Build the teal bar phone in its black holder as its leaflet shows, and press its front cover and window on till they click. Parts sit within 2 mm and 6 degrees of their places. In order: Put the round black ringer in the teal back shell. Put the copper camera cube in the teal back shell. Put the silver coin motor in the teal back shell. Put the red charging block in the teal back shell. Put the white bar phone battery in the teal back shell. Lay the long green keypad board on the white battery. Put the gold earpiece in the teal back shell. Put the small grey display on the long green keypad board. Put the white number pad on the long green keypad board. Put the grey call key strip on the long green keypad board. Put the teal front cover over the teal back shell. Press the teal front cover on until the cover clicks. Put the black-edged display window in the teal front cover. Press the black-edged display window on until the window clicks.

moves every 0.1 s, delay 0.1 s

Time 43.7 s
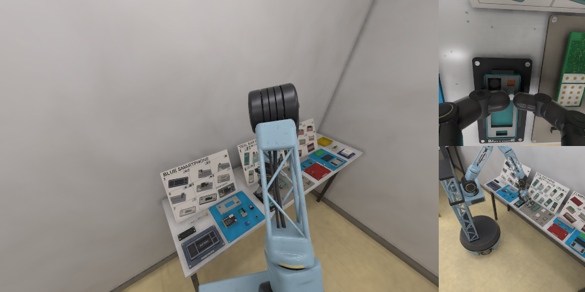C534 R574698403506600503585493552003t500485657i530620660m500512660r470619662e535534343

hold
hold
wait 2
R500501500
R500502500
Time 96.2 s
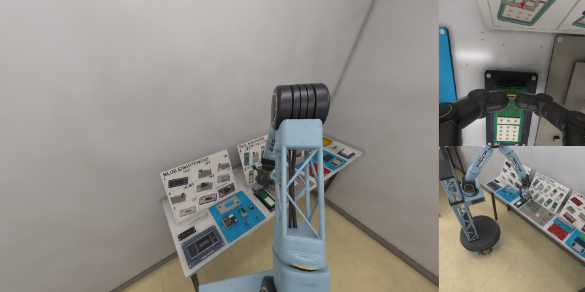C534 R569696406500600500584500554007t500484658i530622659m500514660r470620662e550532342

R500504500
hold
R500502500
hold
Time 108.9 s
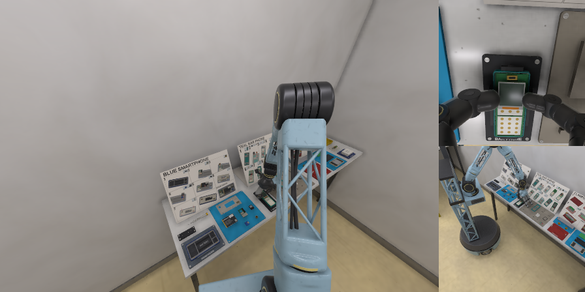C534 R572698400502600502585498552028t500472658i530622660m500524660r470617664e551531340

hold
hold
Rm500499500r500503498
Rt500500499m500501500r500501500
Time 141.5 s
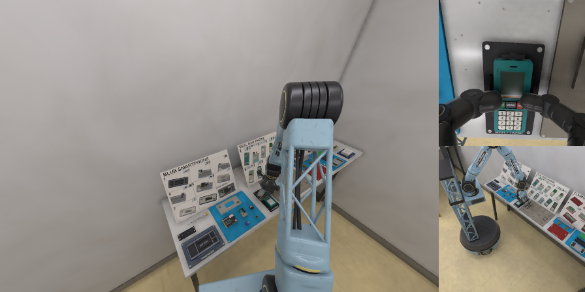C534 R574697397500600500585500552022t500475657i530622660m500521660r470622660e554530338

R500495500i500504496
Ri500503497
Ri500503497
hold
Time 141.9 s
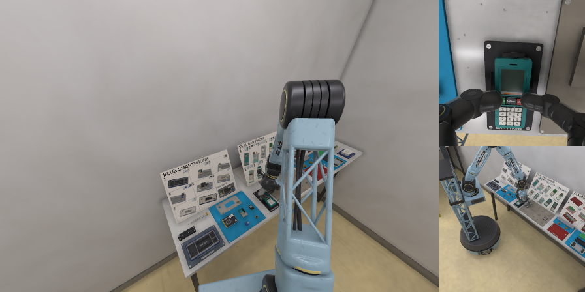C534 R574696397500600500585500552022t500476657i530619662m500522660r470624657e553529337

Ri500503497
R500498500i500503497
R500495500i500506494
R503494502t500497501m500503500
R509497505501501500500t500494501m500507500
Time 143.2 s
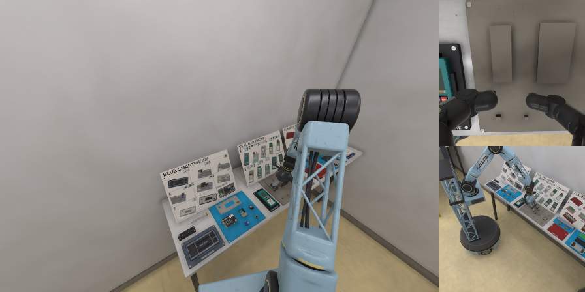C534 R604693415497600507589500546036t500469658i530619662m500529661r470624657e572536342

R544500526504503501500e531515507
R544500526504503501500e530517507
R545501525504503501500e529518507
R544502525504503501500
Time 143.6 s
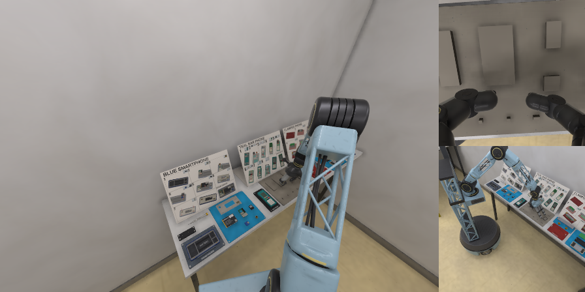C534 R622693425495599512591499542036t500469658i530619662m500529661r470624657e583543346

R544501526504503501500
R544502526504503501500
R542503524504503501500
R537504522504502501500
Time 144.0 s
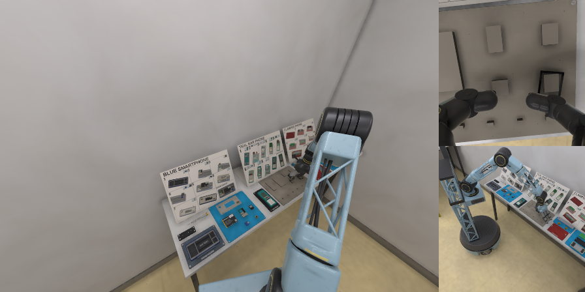C534 R638694435494599516592499539036t500469658i530619662m500529661r470624657e591550349

R529504518503502500500
R520505512502501500500
R510505506502501500500
R504505502
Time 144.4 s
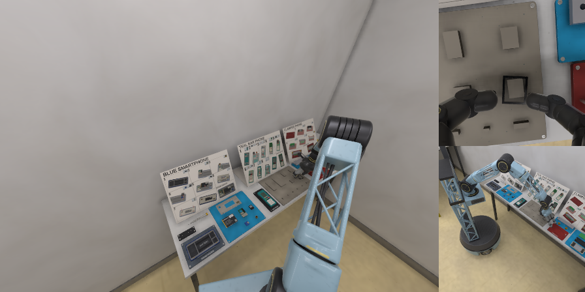C534 R649696441493598519593499537036t500469658i530619662m500529661r470624657e600559352

R501505500
R499505500
hold
hold
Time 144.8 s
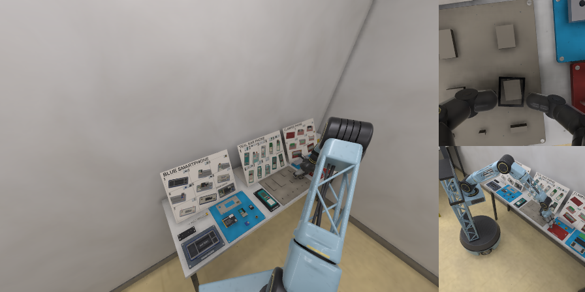C534 R649698442493598520593499537036t500469658i530619662m500529661r470624657e601560352

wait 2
R500501500
R499503500
R499504500
R500503500
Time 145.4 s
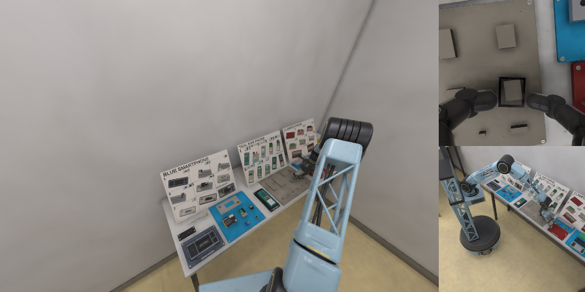C534 R649699442493598520593499537036t500469658i530619662m500529661r470624657e601560353

R500501500
hold
Rt500502500m500498499
R500500500t500506500m500494499
Rt500505500m500495500
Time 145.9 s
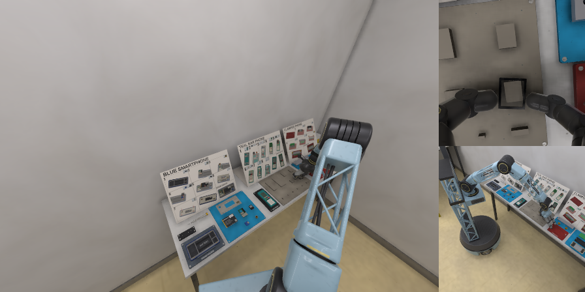C534 R649700442493598520593499537034t500470658i530619662m500528660r470624657e601561353

Rt500504500m500495500
Rt500499500i500505495m500499500
Ri500504496m500499499r500498502
Rr500497502
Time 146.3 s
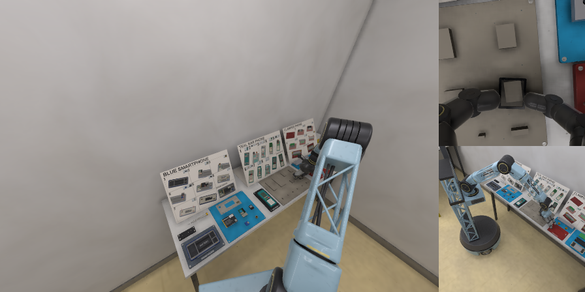C534 R649700442493598520593499537030t500472658i530619662m500525661r470624657e601561353

Rt500500499i500504497m500498499r500497503
Rr500498502
hold
Rt500501500r500500499
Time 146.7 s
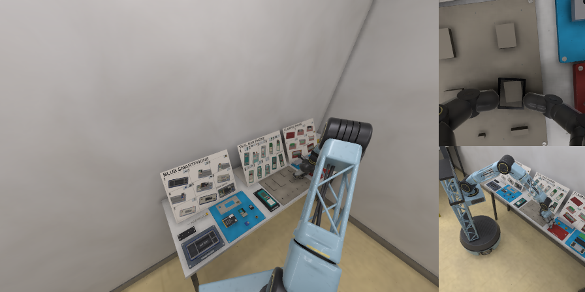C534 R649700442493598520593499537030t500471658i530620661m500525660r470622659e601561353

hold
R500499500r500501499
R500497500
R500495500
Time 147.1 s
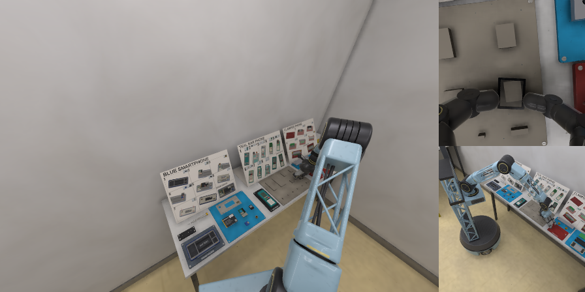C534 R649699442494598520593499537030t500471658i530621660m500525660r470619662e601560353

R499492500
R494489497
R486488493500499500500
R473491485500498500500
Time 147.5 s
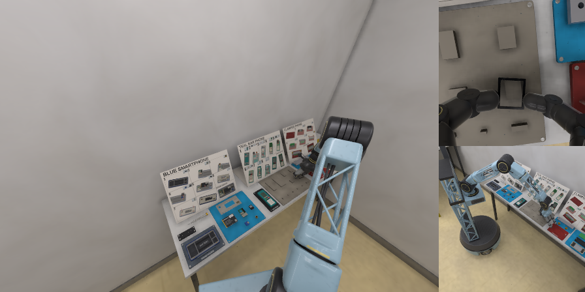C534 R647696441493598520593499537030t500471658i530621660m500525660r470620661e598557351

R462494479500497500500
R456496475499497500500
R455496475499497500500
R455498476499497501500
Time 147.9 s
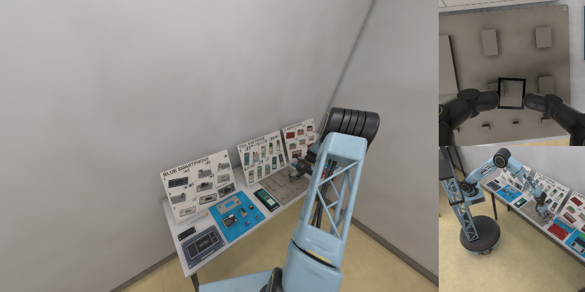C534 R632693433493598520592498540030t500471658i530621660m500525660r470620661e591546345

R455498475500497501500
R455499475500497501500
R454499475499497501500
R455500476499497501500
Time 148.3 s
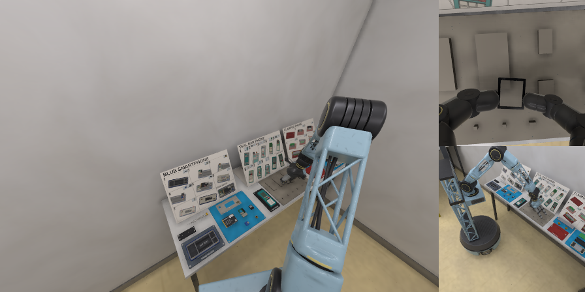C534 R614693422492598520590499544030t500471658i530621660m500525660r470620661e583537339

R455500476499497500500
R455501475500497500500
R455501475500497501500
R456502475499497501500
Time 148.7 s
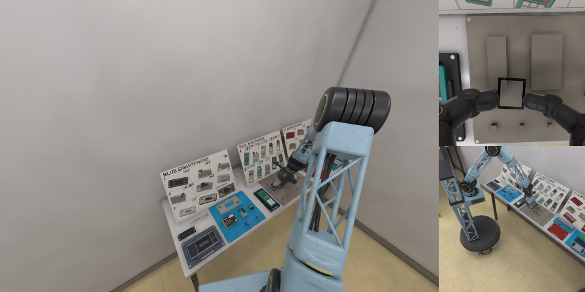C534 R596693412491598519588499547030t500471658i530621660m500525660r470620661e576531334

R456502476499497501500
R459503478499497500500
R466502481
R475501487500498501500
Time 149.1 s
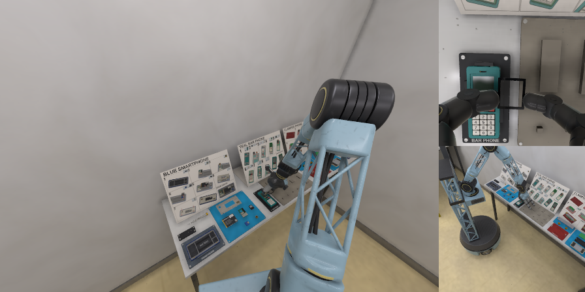C534 R578694403490598519586499551030t500471658i530621660m500525660r470620661e569527330

R484500492
R493503495
R498505499
R500505500
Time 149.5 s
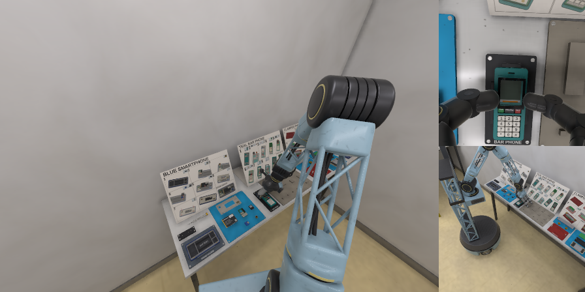C534 R572694399489598519585499552030t500471658i530621660m500525660r470620661e569527330

R501503500
R500502500
hold
R500501501
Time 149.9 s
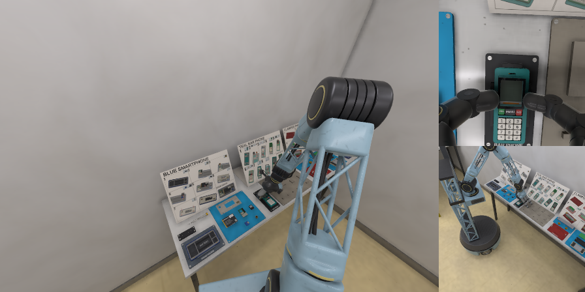C534 R573696399489598518585500552030t500471658i530621660m500525660r470620661e570527330

hold
R500500500
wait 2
R500501500499500500500
R500501500498500500500
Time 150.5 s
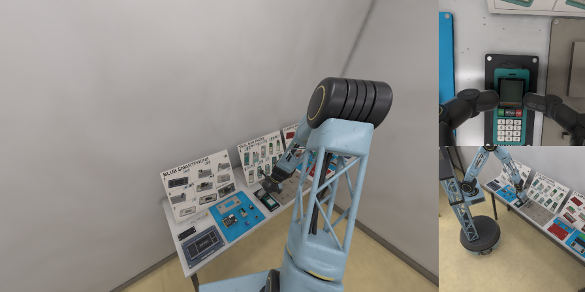C534 R573696399489598518585500552030t500471658i530621660m500525660r470620661e569527331

R500502500
R500502500
hold
hold
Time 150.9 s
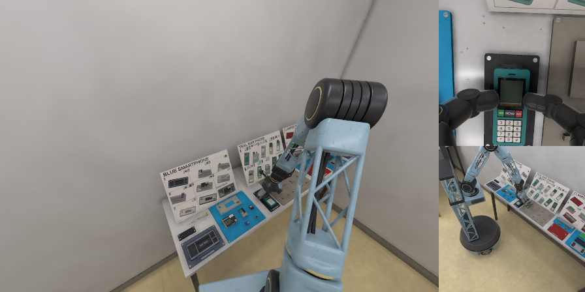C534 R573697400489598517585501552030t500471658i530621660m500525660r470620661e569528332

hold
Ri500501499m500499500r500502498
Rr500501499
Rt500499500i500501500m500501500r500501500
Ri500501499
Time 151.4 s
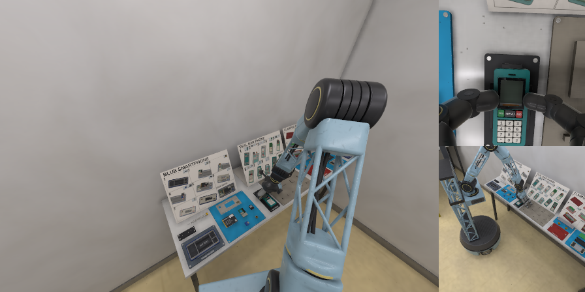C534 R573697400489598517585501552030t500472658i530620661m500525660r470619662e569528332

Rt500498500m500502500
Rt500498500i500502498m500503500r500503497
Ri500503497r500504497
hold
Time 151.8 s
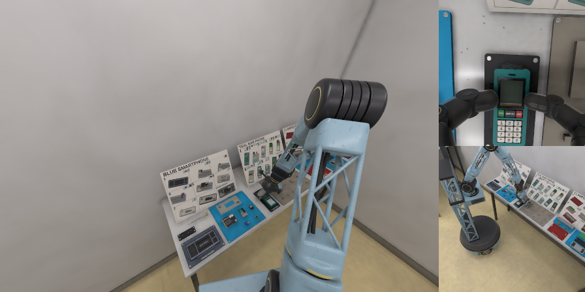C534 R573697400489598517585501552034t500470658i530622659m500527660r470622660e569528332

hold
R500499500
R500498500499500500500t500503500i500501499m500498500r500501499
R499498501496500498500t500507500m500495500e488500504
R498499502492500495500t500510500m500491500
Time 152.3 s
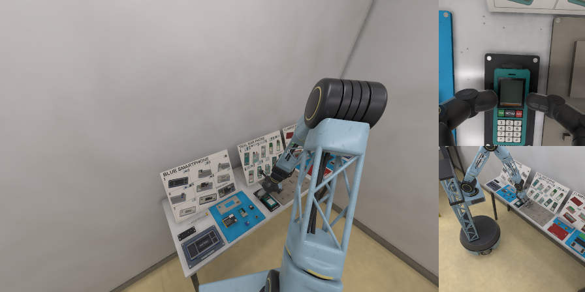C534 R573696399489598516586501552033t500471658i530624657m500527660r470623658e567528332

R498499503490500493500t500510500m500489500e470504514
R498499503490500493500t500500499i500499501m500497498r500501499
R499500502491500494500t500496500i500501500m500499500r500502498
R499500501494500496500t500499500m500498500
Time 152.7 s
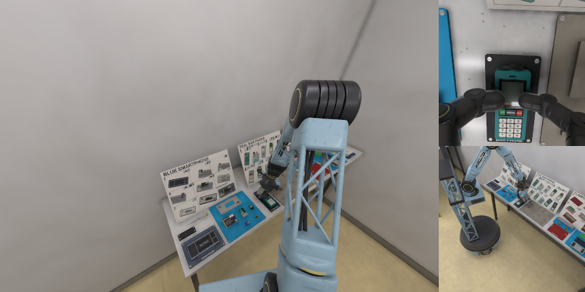C534 R572696400497600503586501552017t500478658i530624657m500518659r470623659e556530338

Rt500503500
Rt500506500
Rt500503499i500499501m500497499r500502498
Rt500506497i500495504m500490495r500499501
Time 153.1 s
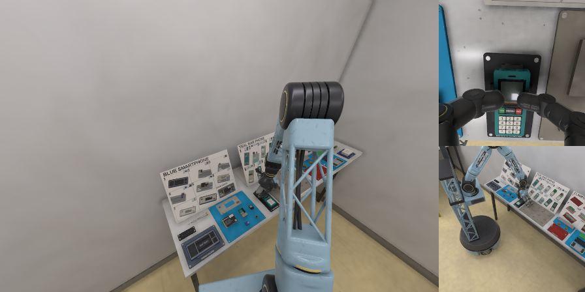C534 R572696400500600500586500552013t500480658i530625657m500516660r470622659e554530338

Rt500501500i500499500m500499500r500503498
R500501500t500501500i500500499m500498500r500503497
R499502500t500500501i500503497m500505503
R499504500i500502499r500503497
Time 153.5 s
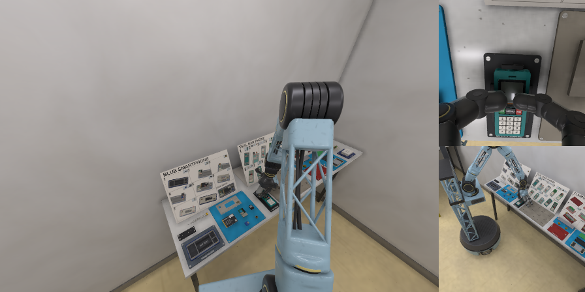C534 R572696400500600500586500552007t500482657i530623658m500512659r470622659e554530339

R500505500i500501500r500504496
R500505500
R500506500
R500508500
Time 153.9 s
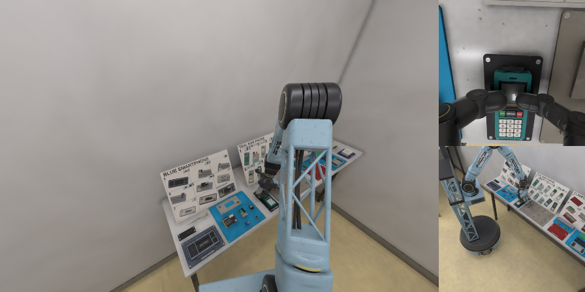C534 R572697400500600500586500552010t500482657i530625657m500515659r470622660e554531340

R500509500t500500501r500503497
R500509500m500502502
Ri500499501m500501501r500502498
R501507501i500498502r500502498
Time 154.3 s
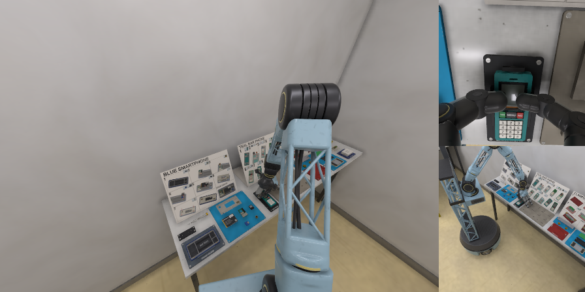C534 R572698401500600500586500552010t500482656i530624657m500515658r470621660e555531340

R501504501r500502498
R501500500r500502498
R501497500
R501495500
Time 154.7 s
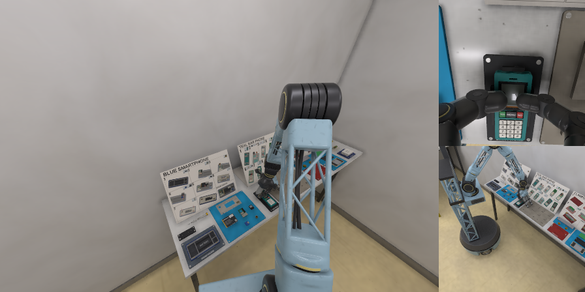C534 R572697400500600500586500552010t500482657i530623659m500516659r470619662e554531339

R500494500r500503497
R500495500i500502498m500500501r500505496
Rr500503497
hold
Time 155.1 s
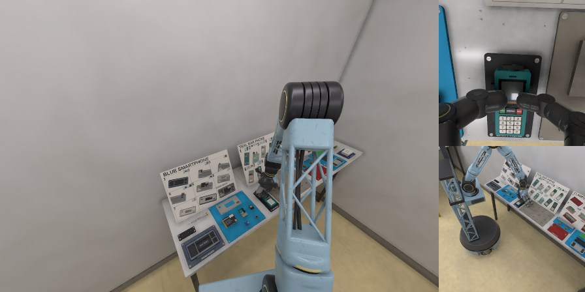C534 R572696400500600500586500552011t500482658i530622659m500516660r470620662e554530338

Ri500503497r500505496
Rr500503497
R500498500
R500495500r500505496
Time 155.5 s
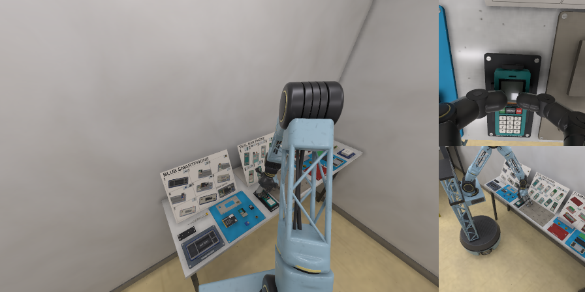C534 R572696400500600500586500552011t500482658i530622659m500516660r470619662e554530338

R500491500t500497500m500503500r500507494
R500488500t500494500m500506500
R502487500501500500500t500497500m500502500
R506488498503500502500t500496500m500504500r500503497
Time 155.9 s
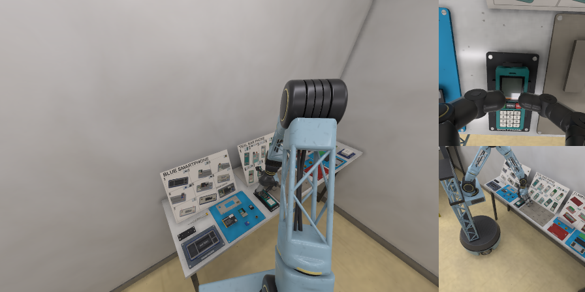C534 R572691400500600500586500552018t500478658i530622659m500520660r470623659e553528335

R513488495506500504500t500494500m500506500r500502498
R521484493510500506500t500491500m500509500e522486473
R526480492513500507500t500489501m500511500r500503497e524485468
R526479491514500508500t500488503m500511503e526486467
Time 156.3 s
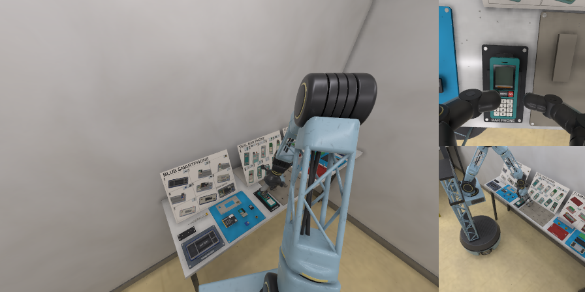C534 R579685398493599513585500552034t500471658i530622659m500528660r470623659e561522325

R527480490513500509500t500487508m500512508e526488468
R527481491513500509500t500488511m500512512e524491471
R527481491514500509500t500487515m500510514e522493473
R527480491514500509500t500488511m500511510e518494477
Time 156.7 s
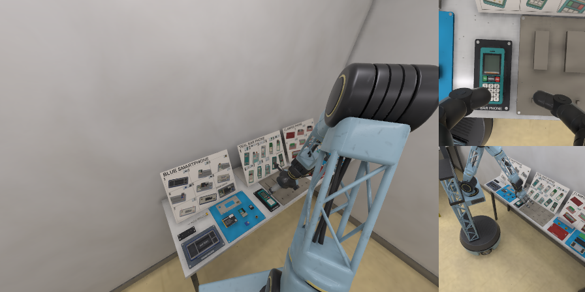C534 R589677395481593531585500552064t500456669i530622659m500544673r470622659e570518313

R524483492512500508500e514496483
R517487495509500505500
R509494497505500503500
R503498499
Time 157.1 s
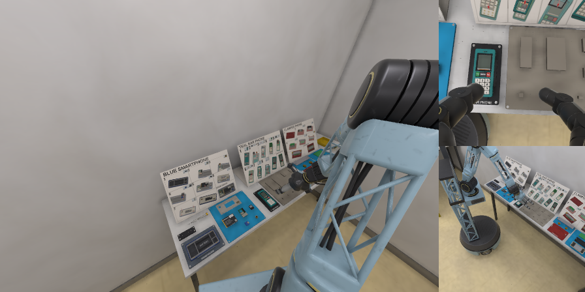C534 R597671393475587542585500552080t500447676i530622659m500550678r470622659e575517307

hold
hold
hold
hold
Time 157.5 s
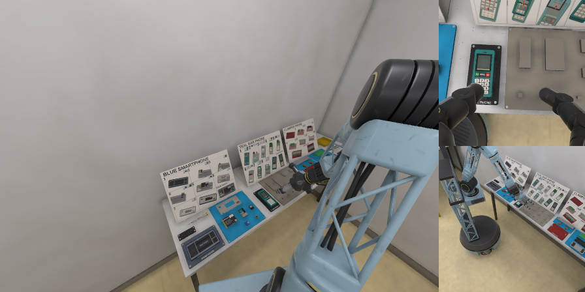C534 R597671393474587543585500552079t500448676i530622659m500550678r470622659e575517307

hold
hold
hold
hold
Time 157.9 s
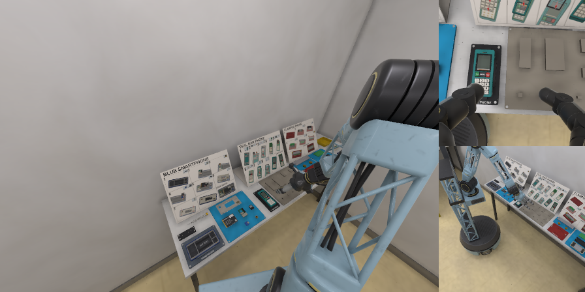C534 R597671393474587543585500552079t500448676i530622659m500550678r470622659e575517307

hold
hold
hold
hold
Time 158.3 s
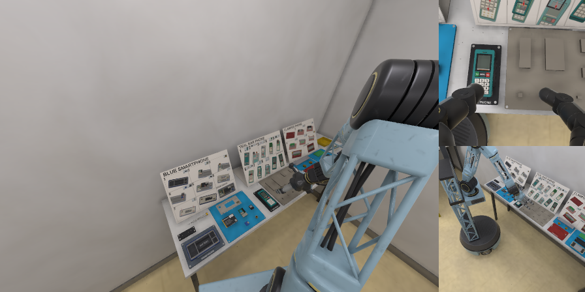C534 R597671393474587543585500552079t500448676i530622659m500550678r470622659e575517307

done
